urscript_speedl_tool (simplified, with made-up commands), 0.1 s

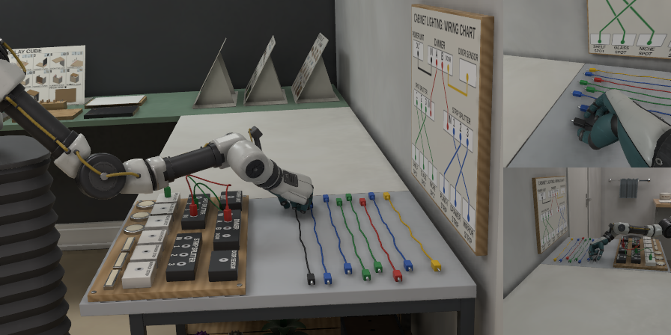R 74 528 1656, -1 78 62, 100 0 1, 12, tips 15 28 124, 15 66 126, 6 43 74, -10 40 66, -21 39 59. Base. Camera 1363, -1 25 97, 100 6 0

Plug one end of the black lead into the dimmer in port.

speedl(in_tool([0.000, 0.000, 0.000, 0.00, 0.00, 0.00]), a=5)
rq_move(236)
set_thumb([-0.005, 0.043, 0.000])
set_index([0.004, -0.050, 0.002])
set_middle([0.000, 0.000, 0.000])
set_ring([0.000, 0.000, 0.000])
set_little([0.000, 0.000, 0.000])
set_base([0.000, 0.000, 0.00])
